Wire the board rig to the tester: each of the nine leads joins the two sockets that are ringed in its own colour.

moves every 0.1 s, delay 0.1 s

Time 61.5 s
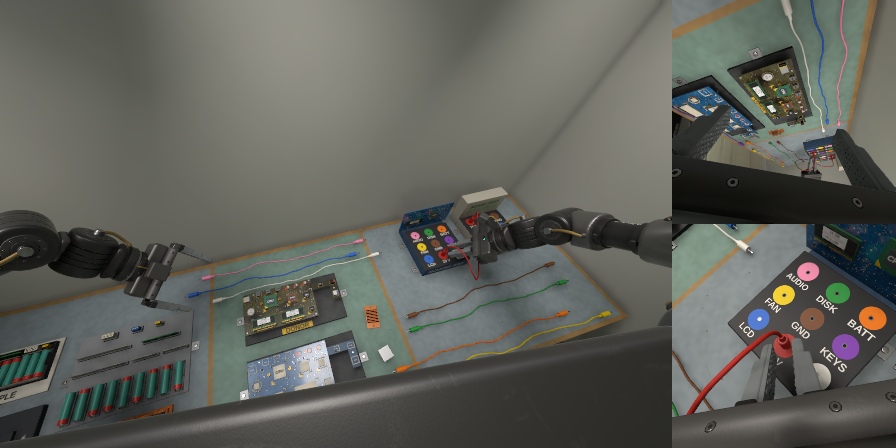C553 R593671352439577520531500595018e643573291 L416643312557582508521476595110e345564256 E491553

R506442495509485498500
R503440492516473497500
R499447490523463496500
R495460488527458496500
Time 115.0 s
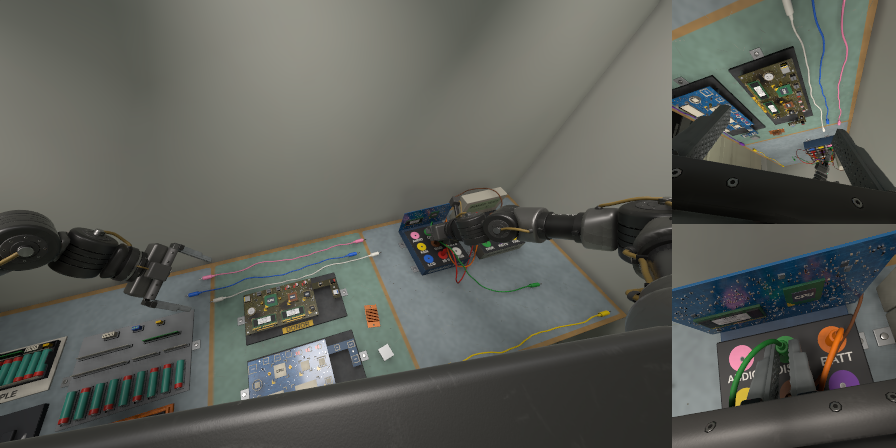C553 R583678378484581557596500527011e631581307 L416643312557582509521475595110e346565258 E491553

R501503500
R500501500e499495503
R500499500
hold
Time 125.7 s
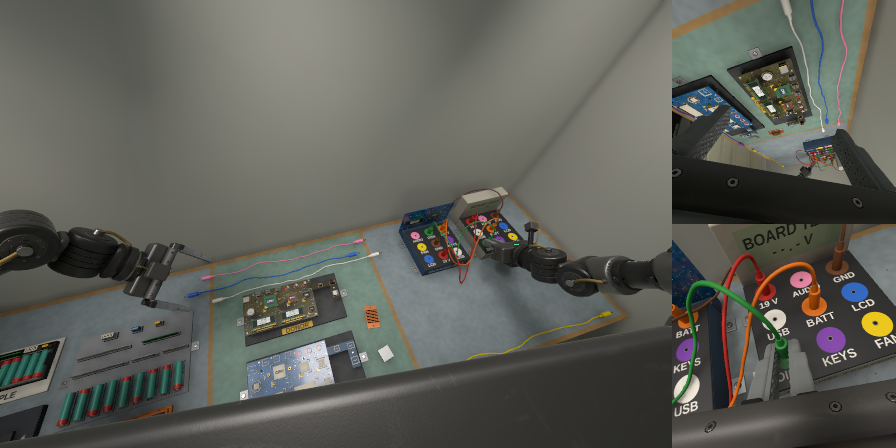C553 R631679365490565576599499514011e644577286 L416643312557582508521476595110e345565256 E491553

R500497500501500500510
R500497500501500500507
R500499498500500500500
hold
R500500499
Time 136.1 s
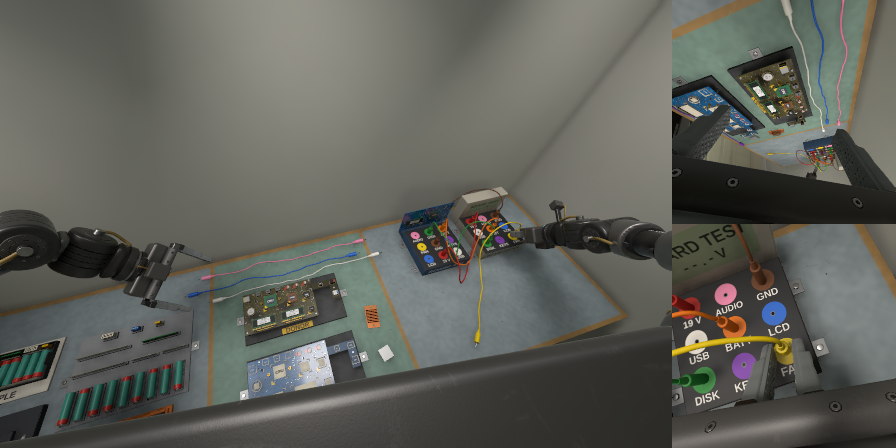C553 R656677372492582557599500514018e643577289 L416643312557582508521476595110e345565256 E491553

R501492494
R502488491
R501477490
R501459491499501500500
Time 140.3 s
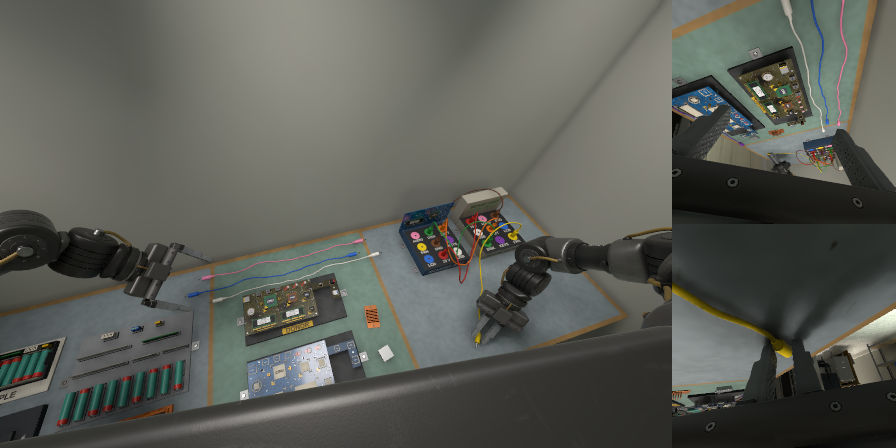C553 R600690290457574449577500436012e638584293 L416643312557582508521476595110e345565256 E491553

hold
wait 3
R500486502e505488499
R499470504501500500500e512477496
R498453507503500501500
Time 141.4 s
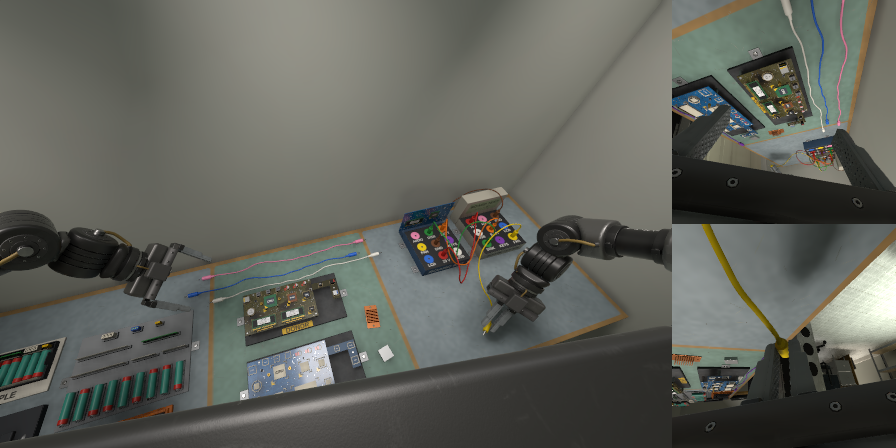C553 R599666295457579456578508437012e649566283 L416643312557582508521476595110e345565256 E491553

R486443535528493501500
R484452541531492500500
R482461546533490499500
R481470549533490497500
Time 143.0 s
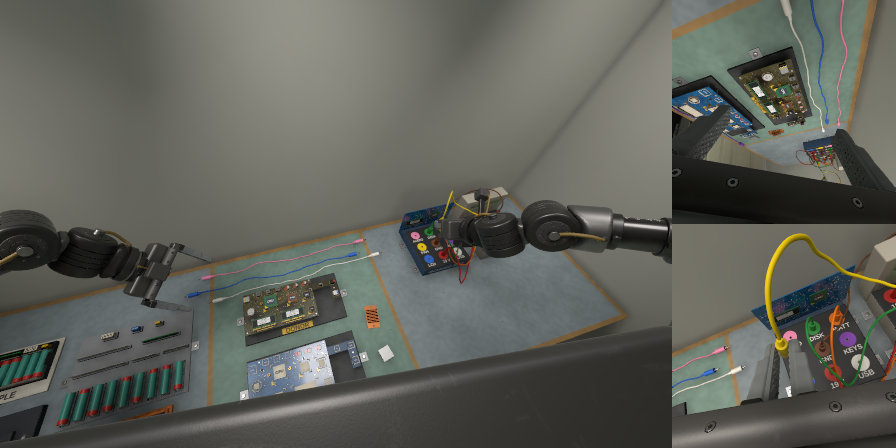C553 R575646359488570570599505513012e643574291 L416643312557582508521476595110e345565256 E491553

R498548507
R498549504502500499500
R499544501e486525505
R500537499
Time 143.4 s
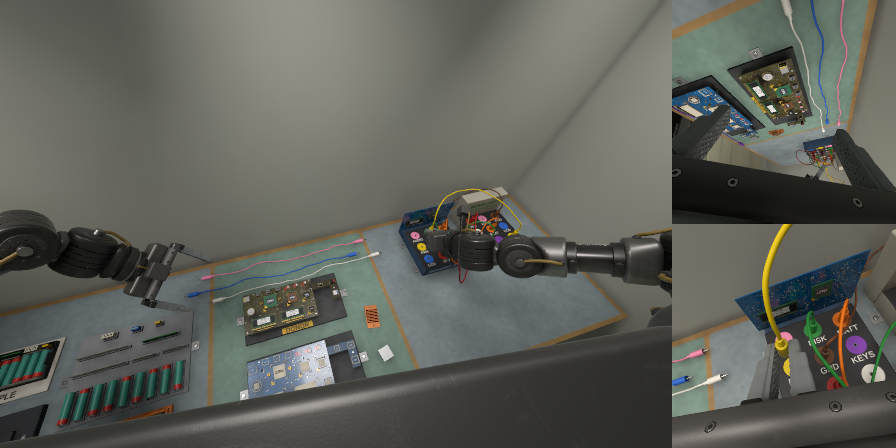C553 R574663362490567574599500513012e637586292 L416643312557582508521476595110e345565256 E491553

R501530499
R500519499
hold
hold
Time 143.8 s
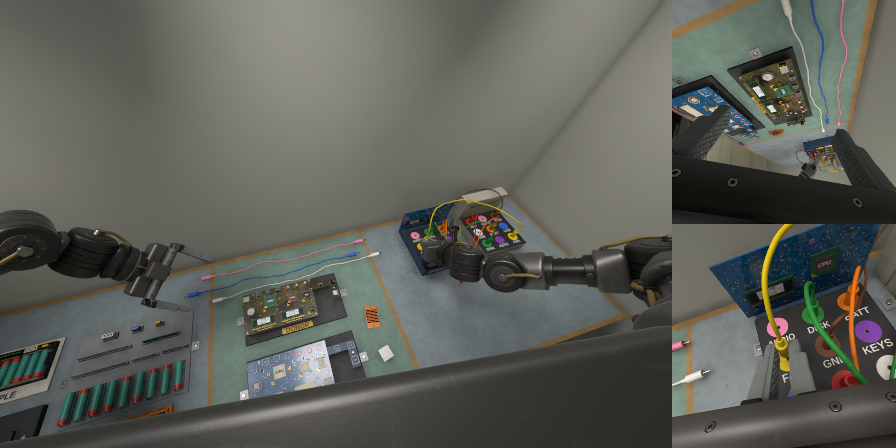C553 R574673362490567574599500513012e634590293 L416643312557582508521476595110e345565256 E491553

R500500499
hold
hold
R500501500502500498500
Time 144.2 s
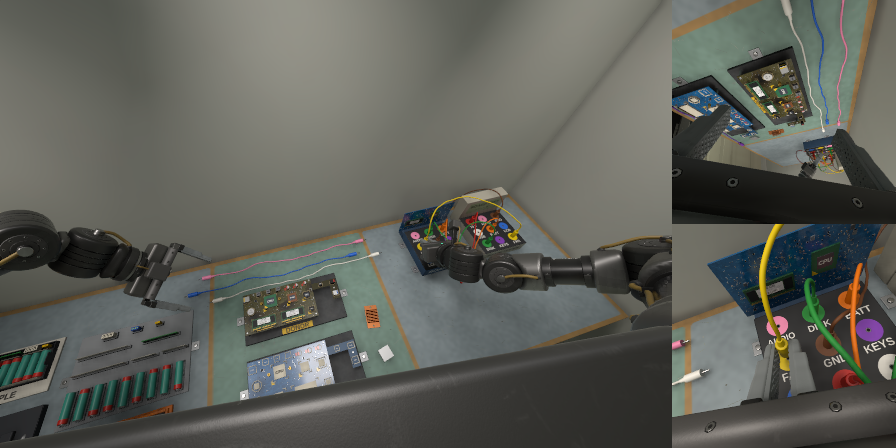C553 R574673362490567574599500513012e635590293 L416643312557582508521476595110e345565256 E491553

R500502500505500497500
R500503499
hold
R501503500
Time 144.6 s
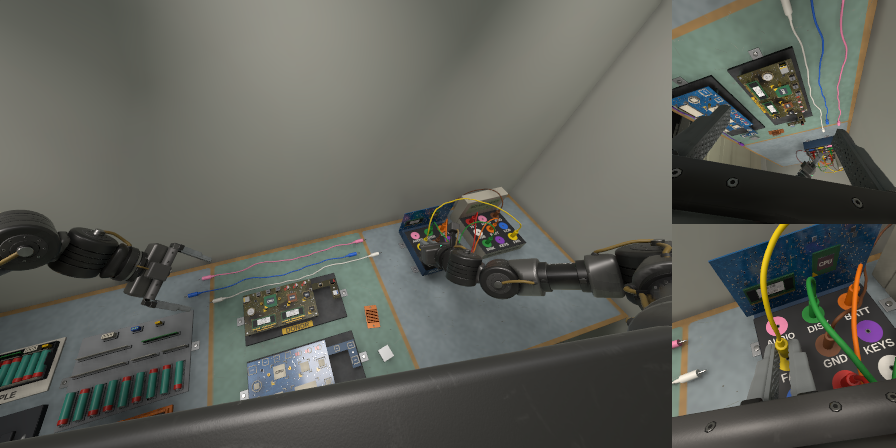C553 R574674361492564577599497513012e633593293 L416643312557582508521476595110e345565256 E491553

R501505500
R500509500
R500512500
R500517500
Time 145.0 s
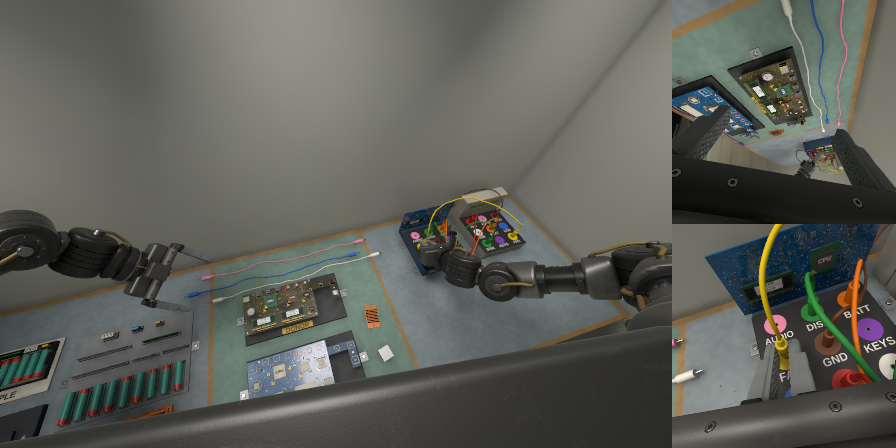C553 R574676362492563577599497513012e632595293 L416643312557582508521475595110e345565257 E491553

R501517501
R501515500
R501513500
R501508500
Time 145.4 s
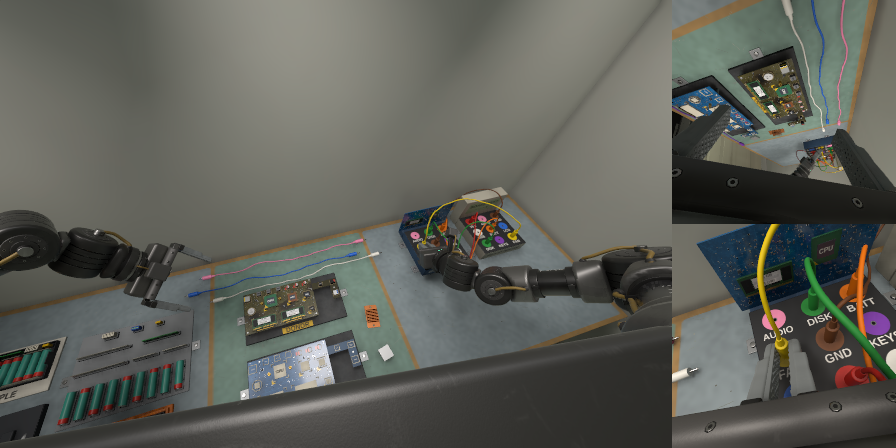C553 R574679363491562578599498513012e631597294 L416643312557582509521475595110e346565257 E491553

R501503500
R501500500
R501499500
R501498500
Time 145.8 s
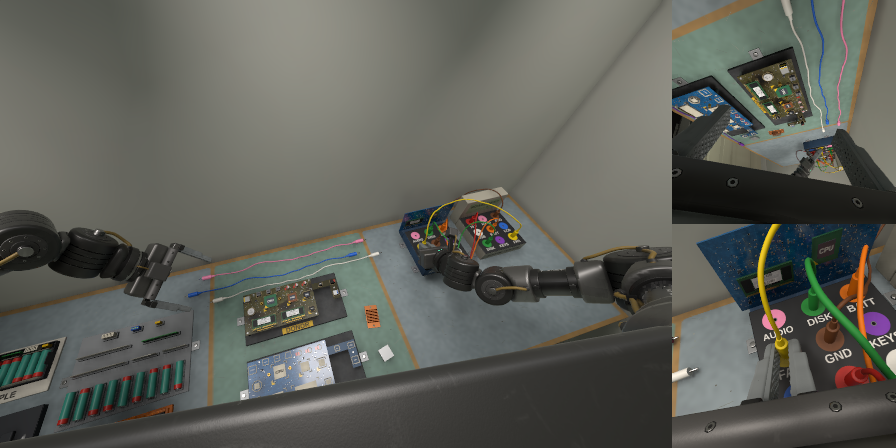C553 R574678361491563577599498513011e632596292 L416643312557582508521476595110e345565256 E491553

hold
hold
hold
R501498500500500500510
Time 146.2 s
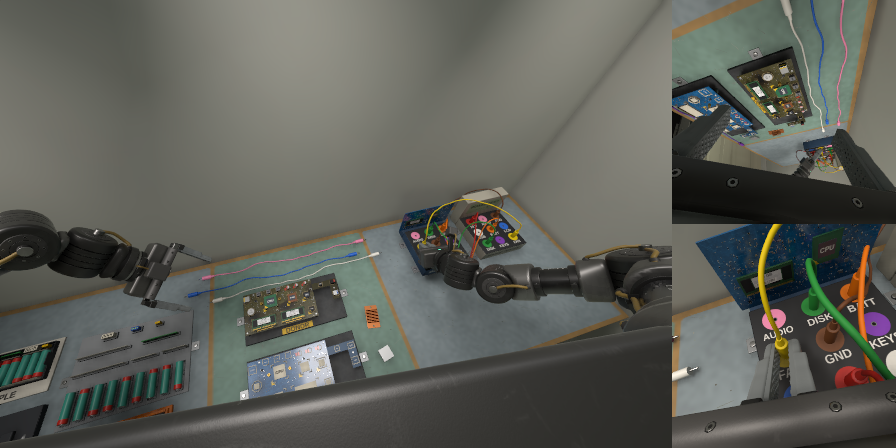C553 R574678361491564576599497514011e632596292 L416643312557582508521476595110e345565256 E491553

R501498499501500500506
hold
R499501499500500499500
R499499499
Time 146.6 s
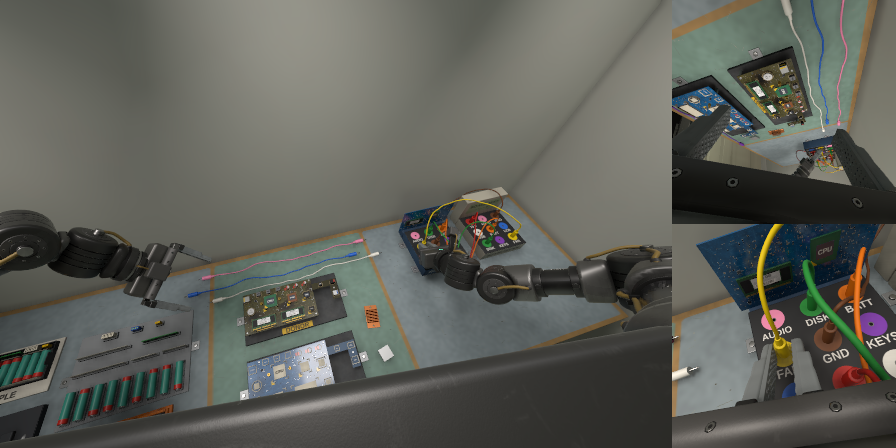C553 R574678361491563577599497514017e632596292 L416643312557582508521476595110e345565256 E491553

R500496496
R501493492
R502491488
R501480487500499500500e510487496
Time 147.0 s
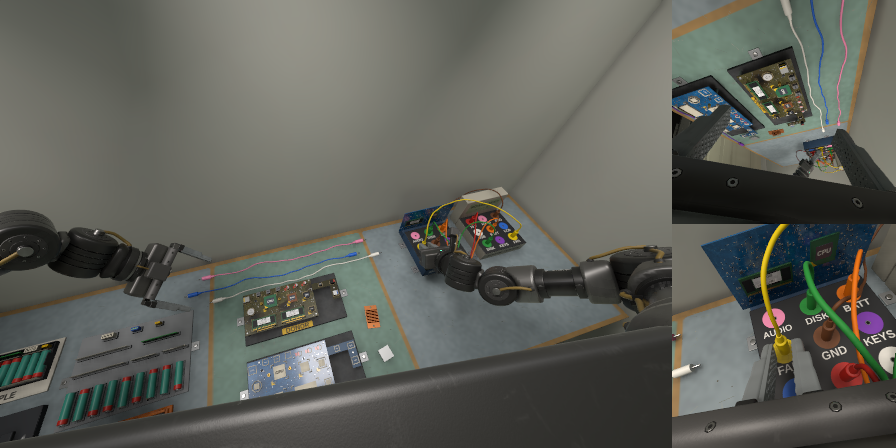C553 R574676359492564577599497513017e634595291 L416643312557582508521476595110e345565256 E491553

R502463487500497498500e517475495
R502450489499490492500
R502448487498479483500
R502454487498470476500
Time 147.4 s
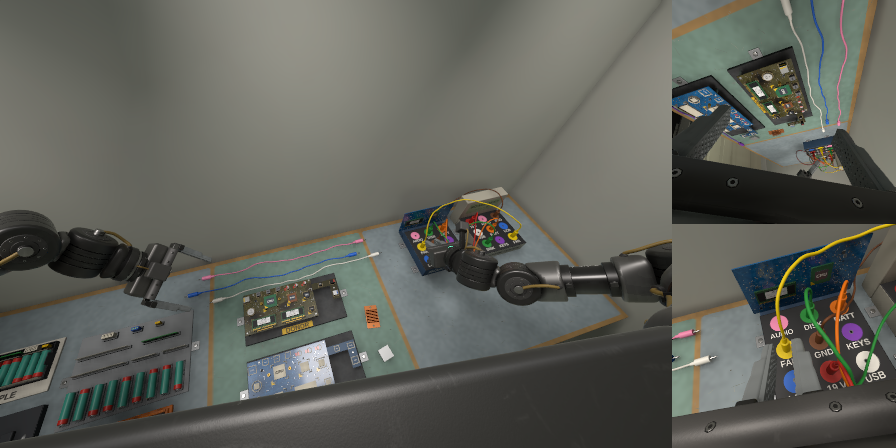C553 R575660354489566575596487526017e641582288 L416643312557582508521476595110e345565256 E491553

R503461486498463472500
R503468486499459470503
R502473486500455470500
R500477485501453470500
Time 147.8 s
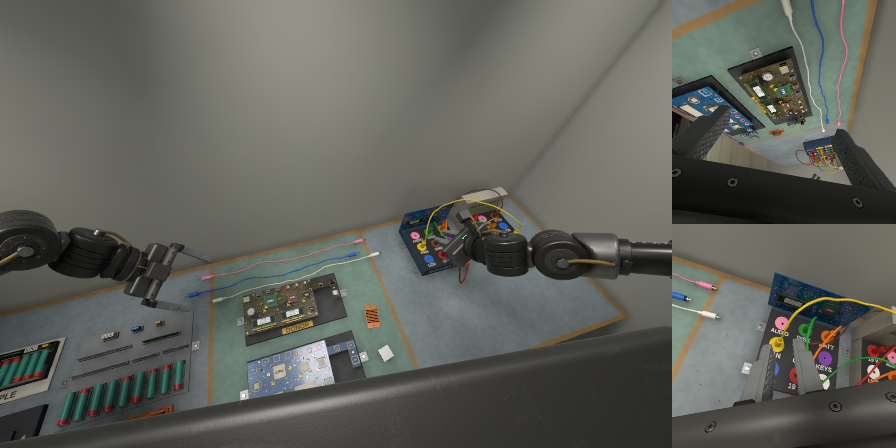C553 R575646349478573565559456568020e648567284 L416643312557582508521476595110e345565256 E491553

R499480485502451471500
R499484485504450473500
R498487486506450476500
R496489485507449478500
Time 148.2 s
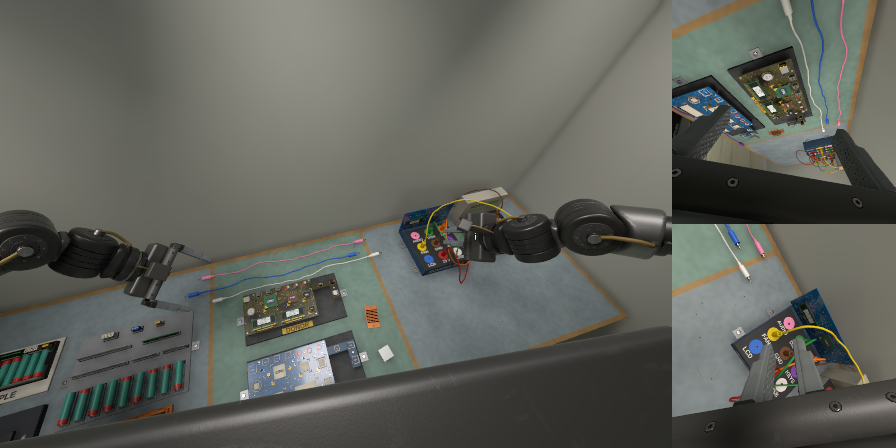C553 R575639343467579551488443581020e651561280 L416643312557582508521476595110e345565256 E491553

R495490485508449480500
R494492485510448482500e501491500
R493494484512448484500
R493495483513447486500
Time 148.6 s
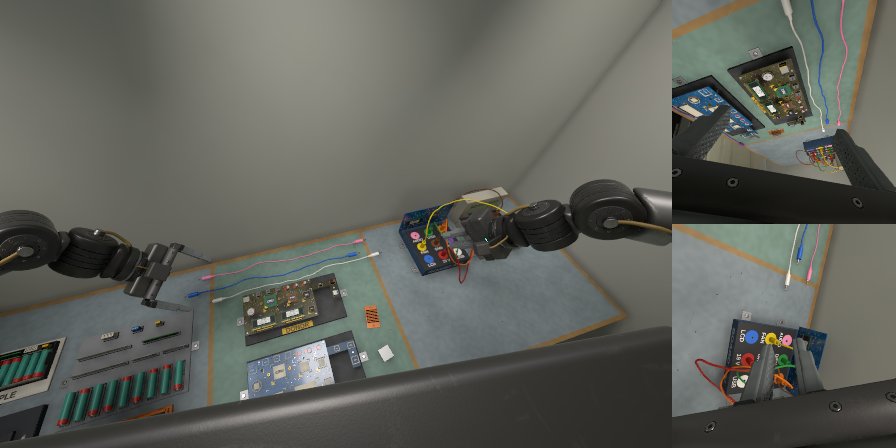C553 R573636337458583536429445543020e651557279 L416643312557582508521476595110e345565256 E491553

R492496482514447488500
R492497482515447491500
R492498481516447493500
R493500480517447495500
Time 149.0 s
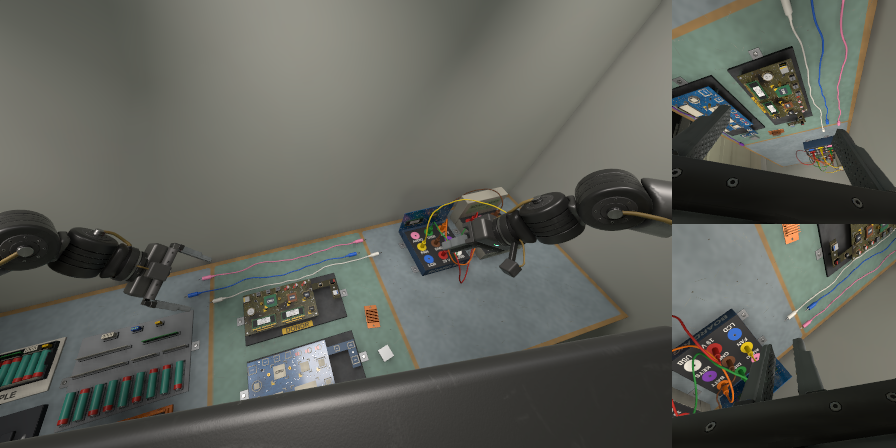C553 R570635330450584519415455475020e651557280 L416643312557582508521476595110e345565256 E491553

R492500480518447498500
R493502479519447500500
R494503479520447503500e498498506
R495504479521448505500e497499507
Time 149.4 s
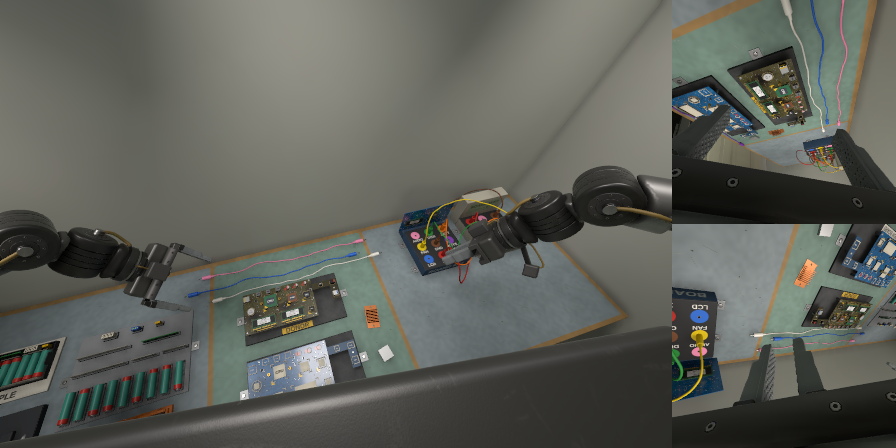C553 R567635322443582501454470416020e650557281 L416643312557582508521476595110e345565256 E491553

R496504480522449507500
R497509481520454508500
R498516483517461509500
R498516488512473507500
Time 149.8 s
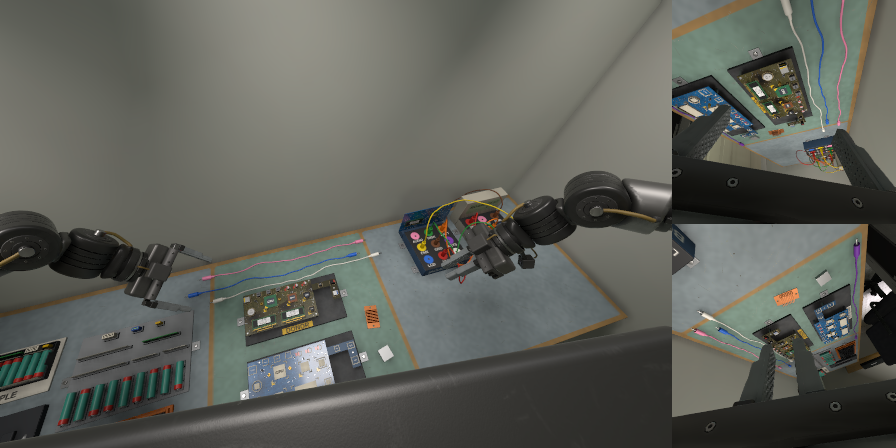C553 R566639315439578486515494401020e649559284 L416644312557582508521476595110e345565256 E491553

R499510493507486504500
hold
hold
R500499500
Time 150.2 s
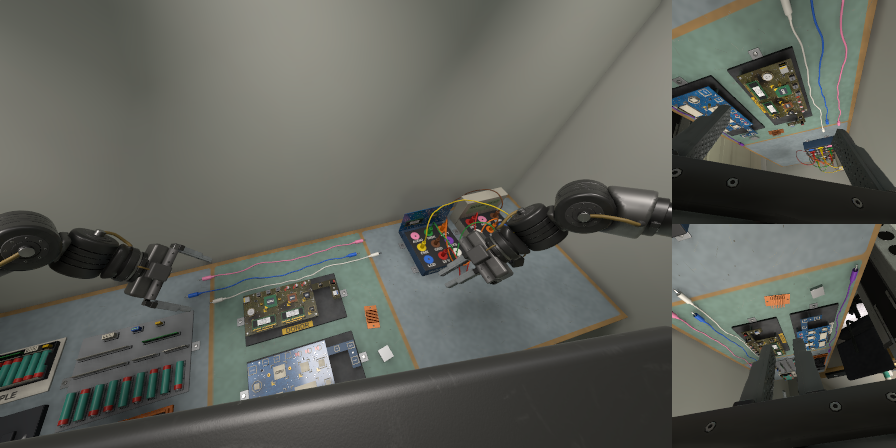C553 R565642313438576483527500404020e649560285 L416644312557582508521476595110e345565256 E491553

hold
hold
hold
R500499501
hold
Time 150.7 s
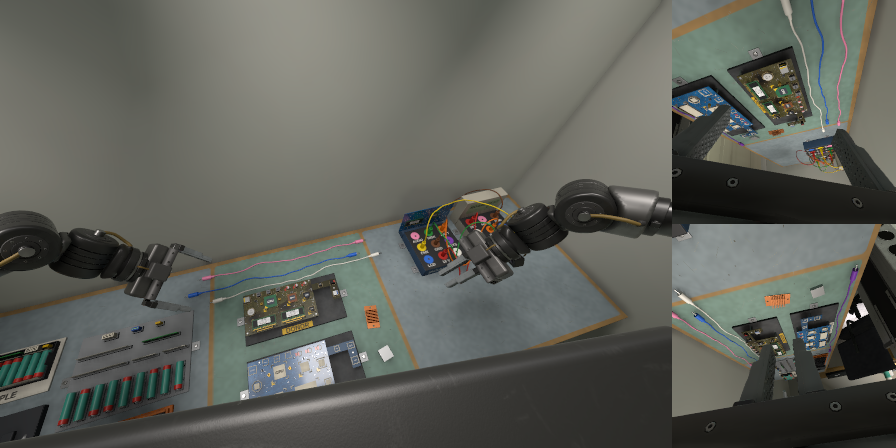C553 R565641313438576483527500404020e649560285 L416644312557582508521476595110e345565256 E491553

hold
hold
hold
B498500506
B493500516
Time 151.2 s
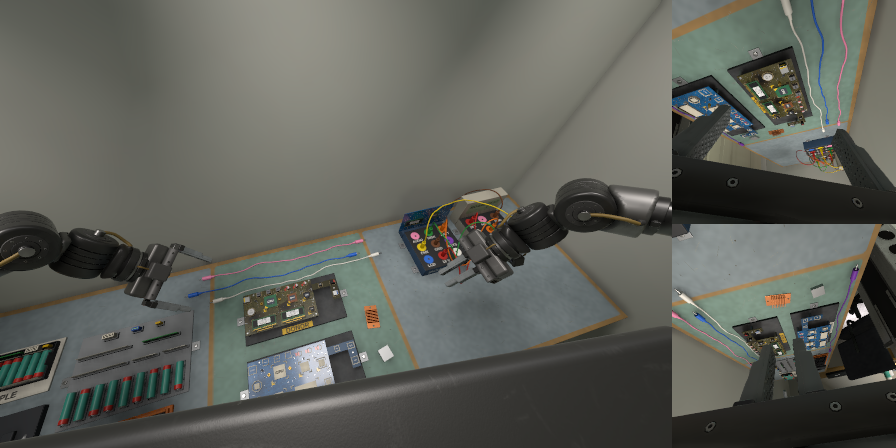C553 R565641313438576483527500404020e648560284 L416644312557582508521476595110e345565256 E491553

R500500499 B488500529
R499499498 L499499497 B484499540
R498499498 L498499497 B480499551
B476499558
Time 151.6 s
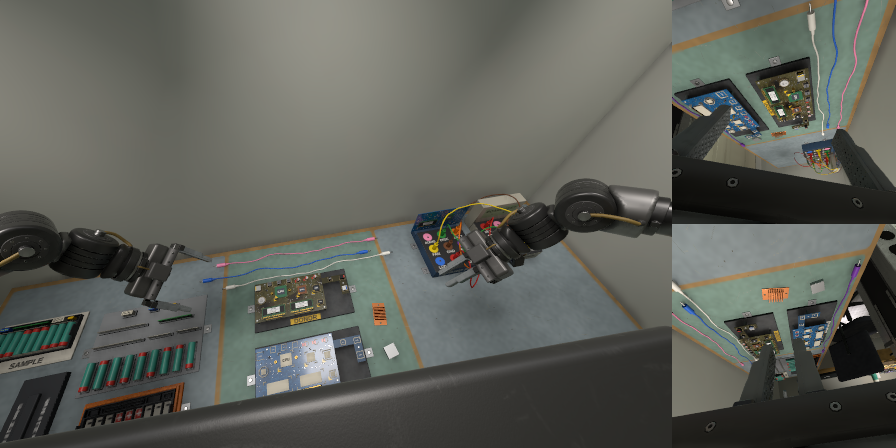C553 R565641313438576483527500404020e648560285 L416644311557582508521476595110e345565256 E491553

L499500499 B473498565
R500500499500499500500 B471498572
B469498576
B467498578
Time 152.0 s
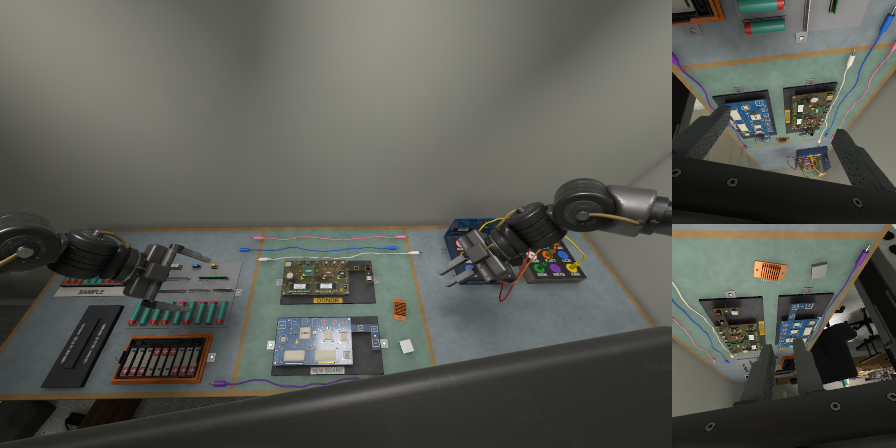C553 R565641313438576482528500404020e648560285 L415644311557582508521476595110e345565256 E491553

B467497580
B467497580
B468498577
B471498569
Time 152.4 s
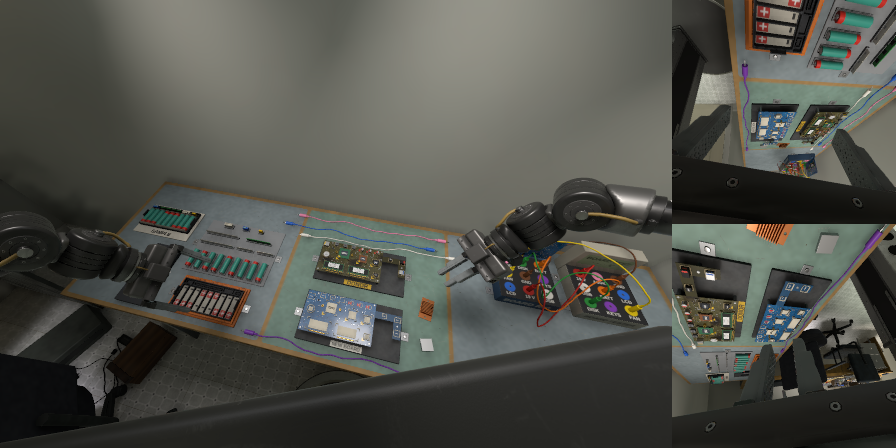C553 R565641313438577482528500404020e649561286 L416644311557582509521475595110e346565256 E492553

B473498566
B476498560
B480499549
L501500501 B484499539
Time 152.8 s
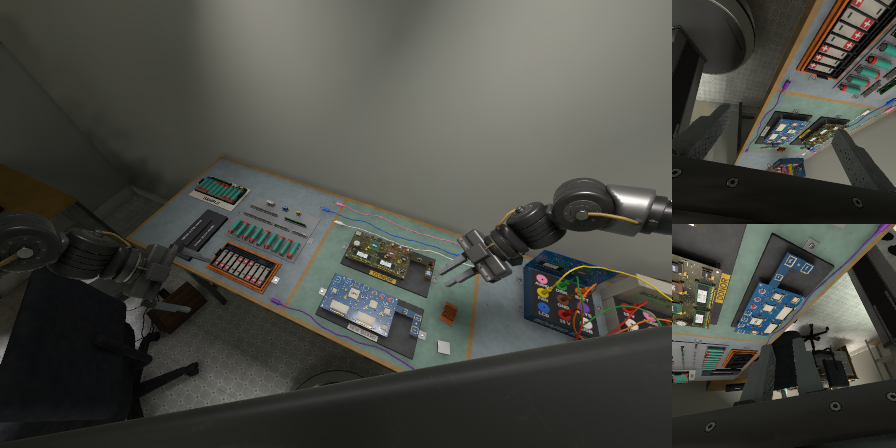C553 R565641313438577482528500404020e648561286 L416644312557582509521475595110e345565256 E491553

R502500501 B488499528
B492499518
R502500500500501500500 L502500502 B496499505
R501501500 B495499492
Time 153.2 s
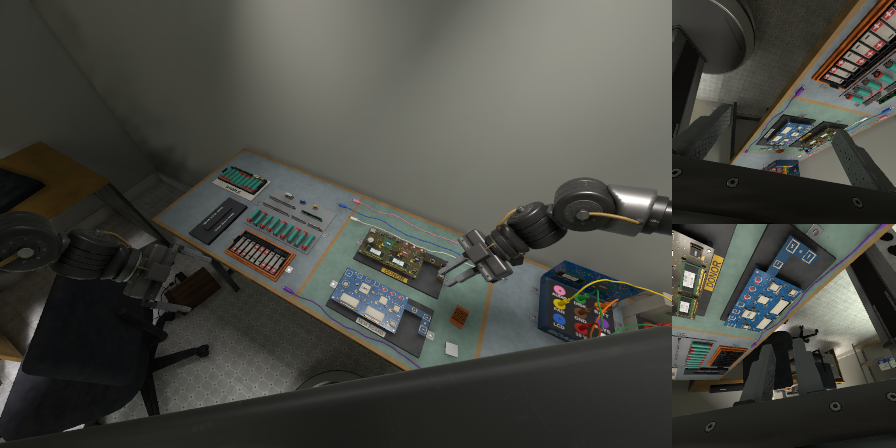C553 R565641313438577483527500404020e649560285 L416643312557582509521475595110e345565256 E491553

B488500478
B479500464
R502499496 L502498497 B471501450
B465502438
